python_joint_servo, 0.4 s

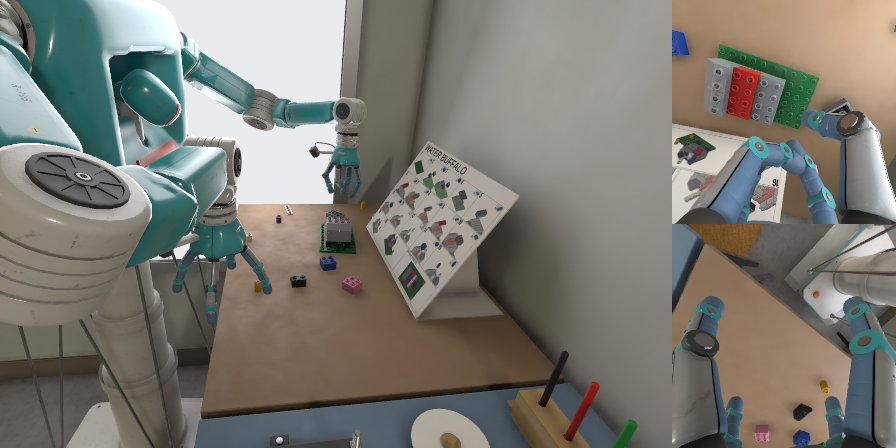R joints 49 54 -74 135 59 -87 -1, 272 -201 111, 0 1 -100, 0 100 1, 126, tips 0 -73 123, 72 0 123, 0 72 123, -72 0 123. L joints 44 36 -36 83 60 -98 8, 497 249 122, -4 -10 -99, -87 49 -1, 46, tips 0 30 123, -14 0 103, 0 -30 123, -10 0 121. Torso joints 524. Base. Camera 410 -724 478, 7 90 -42, 100 -5 6
right.servo_j([0.848, 0.947, -1.286, 2.349, 1.031, -1.513, -0.020])
right.gripper.move(0.126)
right.move_thumb(0.000, -0.073, 0.123)
right.move_index(0.072, 0.000, 0.123)
right.move_middle(0.000, 0.072, 0.123)
right.move_ring(-0.072, 0.000, 0.123)
left.servo_j([0.774, 0.635, -0.624, 1.447, 1.053, -1.716, 0.146])
left.gripper.move(0.046)
left.move_thumb(0.000, 0.030, 0.123)
left.move_index(-0.014, 0.000, 0.103)
left.move_middle(0.000, -0.030, 0.123)
left.move_ring(-0.010, 0.000, 0.121)
torso.move(0.524)
base.move(0.000, 0.000, 0.000)

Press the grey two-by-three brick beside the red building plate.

left.servo_j([0.845, 0.636, -0.692, 1.246, 1.162, -1.706, -0.436])
left.move_index(-0.018, 0.000, 0.095)
left.move_middle(0.000, -0.029, 0.123)
left.move_ring(0.003, 0.000, 0.113)
